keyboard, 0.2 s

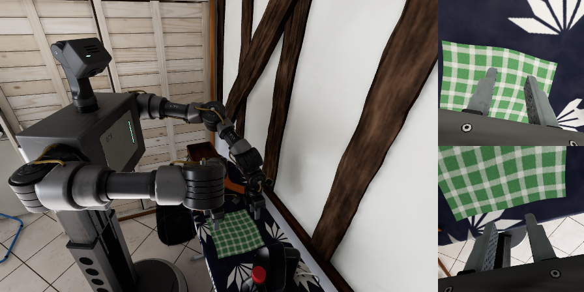R -10 743 592, 0 100 0, 30 0 -95, 35. L 164 743 647, 11 99 -3, 29 -6 -95, 35. Base. Camera 1760, 1 53 85, 100 -1 0

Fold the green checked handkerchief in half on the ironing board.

R> d5 f25 L> f25 s3 i2
